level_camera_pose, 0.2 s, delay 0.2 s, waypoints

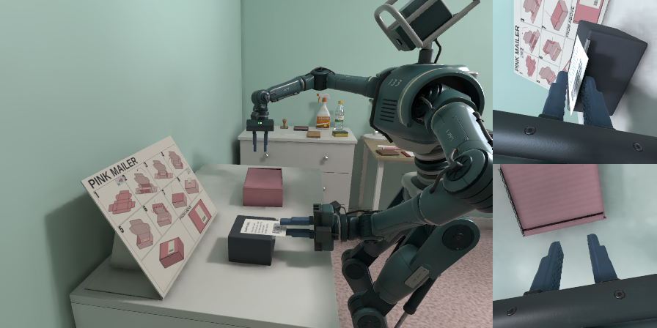R 54 335 1253, -1 98 -18, -100 0 8, 30. L 96 403 724, -98 7 17, 7 100 -1, 19. Base. Camera 483, 0 30 95, 100 1 0
R513584563499598482400500508030 L524601431402507517507600499019 B500500500

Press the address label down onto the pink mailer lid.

L524601431402507517507600499000
